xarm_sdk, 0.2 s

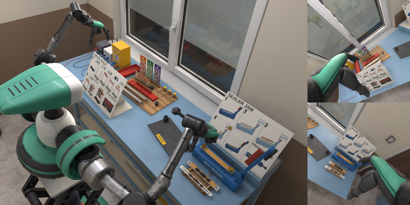R 434 -455 459, 0 0 -100, 100 -1 0, 96, tips 15 -12 123, 24 105 124, 6 106 125, -10 40 68, -21 39 61. L 478 355 560, 0 0 -100, -100 0 0, 96, tips 15 12 123, 24 -105 124, 6 -106 125, -10 -40 66, -21 -39 59. Base. Camera -222 -839 1317, 52 54 -66, 75 -67 4
right.set_servo_cartesian([433.8, -455.1, 459.1, 179.9, -0.2, 89.6])
right.set_gripper_position(850)
right.move_thumb(15.1, -12.3, 123.0)
right.move_index(23.9, 105.4, 124.3)
right.move_middle(5.9, 106.4, 125.3)
right.move_ring(-9.6, 39.9, 68.2)
right.move_little(-21.2, 39.4, 60.6)
left.set_servo_cartesian([478.1, 355.1, 560.3, 179.9, -0.1, -90.0])
left.set_gripper_position(850)
left.move_thumb(15.0, 12.3, 123.0)
left.move_index(23.9, -105.4, 124.4)
left.move_middle(5.9, -106.2, 125.3)
left.move_ring(-9.6, -40.1, 66.5)
left.move_little(-21.2, -39.2, 59.4)
base.move(0.0, 0.0, 0.0)

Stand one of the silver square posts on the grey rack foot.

right.set_servo_cartesian([434.7, -454.1, 459.1, 179.9, -0.1, 89.6])
right.move_thumb(14.9, -12.0, 123.1)
right.move_index(23.5, 105.6, 124.3)
right.move_middle(5.5, 106.4, 125.3)
right.move_ring(-9.8, 40.4, 66.4)
right.move_little(-21.1, 39.5, 60.3)
left.set_servo_cartesian([478.8, 356.0, 559.8, 179.8, -0.1, -90.0])
left.move_thumb(15.0, 12.0, 123.1)
left.move_index(23.5, -105.5, 124.3)
left.move_middle(5.5, -106.2, 125.3)
left.move_ring(-9.8, -40.4, 66.4)
left.move_little(-21.0, -39.3, 59.5)
base.move(11.5, 10.4, 0.7)
